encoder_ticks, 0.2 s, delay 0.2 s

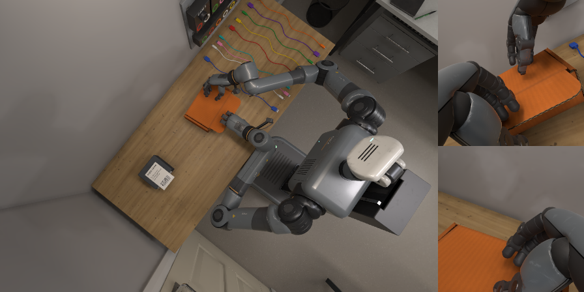R joints 35 36 -40 107 42 -58 59, 609 -6 928, -7 52 -85, 99 14 1, 30, tips 17 24 124, 26 70 124, 6 70 125, -15 70 121. L joints 37 46 -72 134 -5 -90 97, 470 25 922, 29 -14 -95, -95 -12 -27, 30, tips 17 -23 124, 26 -70 125, 6 -70 124, -15 -70 121. Torso joints 638. Base. Camera 394 238 2068, 5 -7 -100, -81 -59 0
2451,2462,1590,3263,2530,1385,2720,30,17,24,124,26,70,124,6,70,125,-15,70,121,2471,2572,1233,3575,1989,1024,3150,30,17,-23,124,26,-70,125,6,-70,124,-15,-70,121,638,0,0,2048

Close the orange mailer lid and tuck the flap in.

2447,2456,1585,3258,2526,1388,2723,30,17,23,124,26,70,125,6,70,125,-15,71,121,2445,2580,1210,3559,1941,1055,3168,30,17,-23,124,26,-71,124,6,-70,124,-15,-70,121,638,0,0,2048
